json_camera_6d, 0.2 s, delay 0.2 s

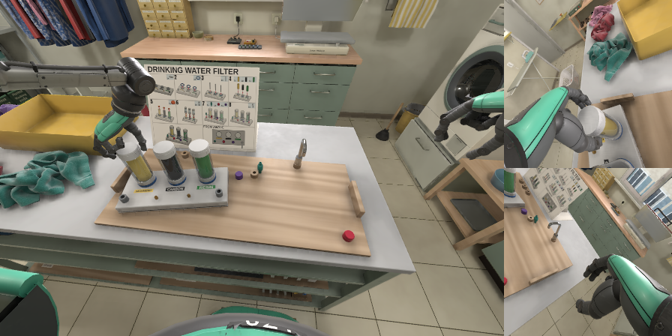R 429 -51 401, 0 66 75, -39 -69 61, 44, tips 15 17 124, 24 76 125, 7 76 126, -10 40 66, -21 39 60. L -351 -51 545, 0 67 74, 95 -23 21, 64, tips 15 -7 125, 24 -86 125, 6 -87 125, -10 -40 63, -21 -39 58. Base. Head 7 45. Camera 1394, 0 -68 -73
{"right": {"position": [0.429, -0.051, 0.401], "rotation": [-0.919, 0.295, -0.261, -0.394, -0.688, 0.609], "gripper": 0.044, "thumb": [0.015, 0.017, 0.124], "index": [0.024, 0.076, 0.125], "middle": [0.007, 0.076, 0.126], "ring": [-0.010, 0.040, 0.066], "little": [-0.021, 0.039, 0.060]}, "left": {"position": [-0.351, -0.051, 0.545], "rotation": [-0.309, -0.703, 0.641, 0.951, -0.230, 0.206], "gripper": 0.064, "thumb": [0.015, -0.007, 0.125], "index": [0.024, -0.086, 0.125], "middle": [0.006, -0.087, 0.125], "ring": [-0.010, -0.040, 0.063], "little": [-0.021, -0.039, 0.058]}, "base": [0.000, 0.000, 0.000], "head": [0.125, 0.784]}

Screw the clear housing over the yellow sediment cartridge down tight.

{"right": {"position": [0.430, -0.050, 0.402], "rotation": [-0.919, 0.294, -0.262, -0.394, -0.688, 0.610], "gripper": 0.045, "thumb": [0.015, 0.016, 0.124], "index": [0.024, 0.076, 0.125], "middle": [0.006, 0.076, 0.126], "ring": [-0.010, 0.040, 0.066], "little": [-0.022, 0.039, 0.060]}, "left": {"position": [-0.351, -0.051, 0.545], "rotation": [-0.721, -0.512, 0.468, 0.693, -0.532, 0.487], "gripper": 0.064, "thumb": [0.015, -0.007, 0.125], "index": [0.024, -0.087, 0.125], "middle": [0.006, -0.087, 0.125], "ring": [-0.010, -0.040, 0.066], "little": [-0.021, -0.039, 0.059]}, "base": [0.000, 0.000, 0.000], "head": [0.125, 0.783]}
